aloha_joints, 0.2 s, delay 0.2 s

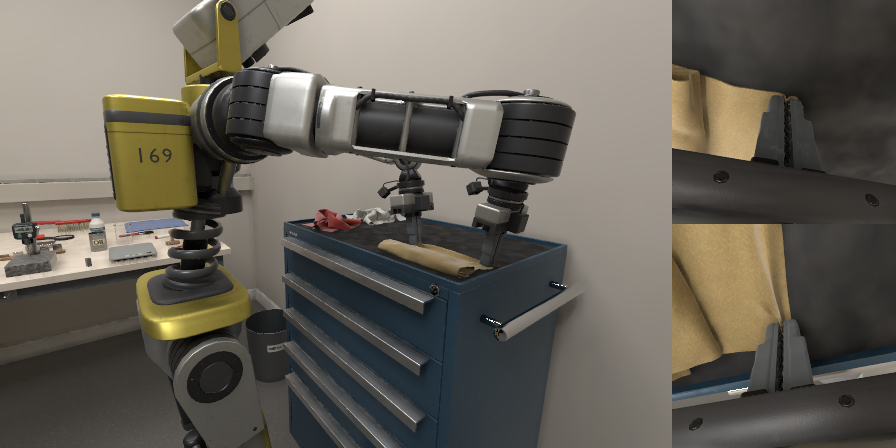R joints 79 52 -83 83 -88 82 -61, 503 -277 409, 0 17 -98, 100 1 0, 2. L joints 95 -3 -112 60 -69 65 -31, 501 -80 409, 0 -18 -98, 100 1 0, 3. Torso joints 483. Base. Camera -117 -626 614, 55 81 -20, 83 -56 0
[1.662, -0.053, -1.952, 1.054, -1.197, 1.132, -0.547, 0.03, 1.372, 0.900, -1.456, 1.442, -1.535, 1.429, -1.060, 0.02, 0.483, 0.000, 0.000, 0.000]

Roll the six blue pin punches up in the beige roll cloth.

[1.662, -0.052, -1.954, 1.058, -1.199, 1.130, -0.543, 0.05, 1.367, 0.908, -1.456, 1.452, -1.537, 1.425, -1.057, 0.03, 0.482, 0.000, 0.000, 0.000]
